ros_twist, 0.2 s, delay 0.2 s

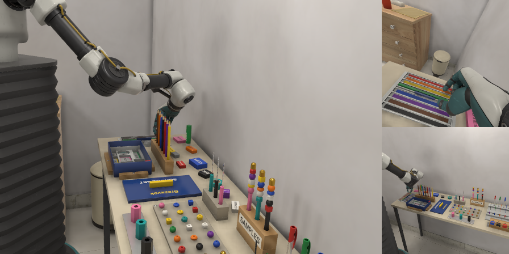R 386 -388 45, -25 26 -93, 76 65 -2, 10, tips 15 29 124, 15 65 125, 6 43 71, -10 40 64, -22 40 58. Base. Camera -801 -1120 494, 86 42 -29, 45 -89 5

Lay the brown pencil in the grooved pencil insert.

twist: {linear: {x: -0.063, y: -0.028, z: 0.057}, angular: {x: -0.61, y: -0.37, z: -0.46}}
gripper: {position: 0.010}
thumb: {thumb_x: 0.000, thumb_y: 0.000, thumb_z: 0.000}
index: {index_x: 0.000, index_y: 0.000, index_z: 0.000}
middle: {middle_x: 0.000, middle_y: -0.001, middle_z: 0.008}
ring: {ring_x: 0.000, ring_y: 0.000, ring_z: 0.000}
little: {little_x: 0.000, little_y: 0.000, little_z: 0.000}
cmd_vel: {linear: {x: 0.000, y: 0.000}, angular: {z: 0.00}}
